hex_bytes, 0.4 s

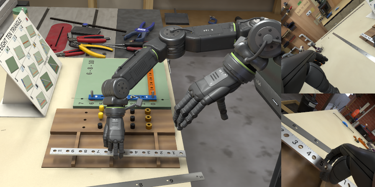R -44 782 866, 0 100 -2, 2 -2 -100, 23, tips 12 21 104, 20 56 105, 5 57 105, -8 34 52, -17 33 47. L 137 436 592, 0 100 0, 98 0 18, 81, tips 13 10 103, 18 -89 104, 3 -90 105, -11 -90 102, -24 -88 86. Base. Camera 829, 2 54 84, 100 -3 0

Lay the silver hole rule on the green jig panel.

7F55C562D80E7DBB21E5B8008008008008008008008008007FA7FF7E77FC8017E5800800800800800800000800800800800800800800800800800800800800800800800800800
